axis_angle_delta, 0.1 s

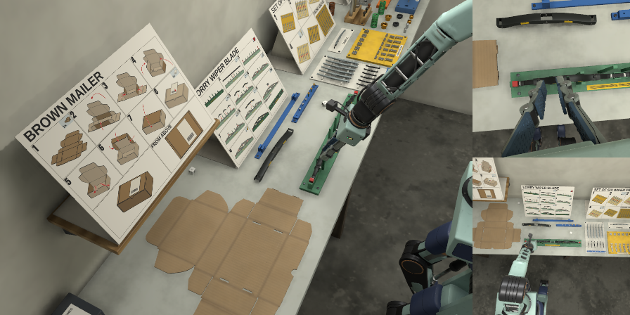R 479 -58 950, 41 -4 -91, 15 -98 11, 21. Base. Camera 257 858 1926, 35 -58 -73, -89 -45 -7

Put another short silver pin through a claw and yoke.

position: 0.4 -0.8 0.4; rotation: -0.59 0.57 0.58 3.5
base: 0.0 0.0 0.0
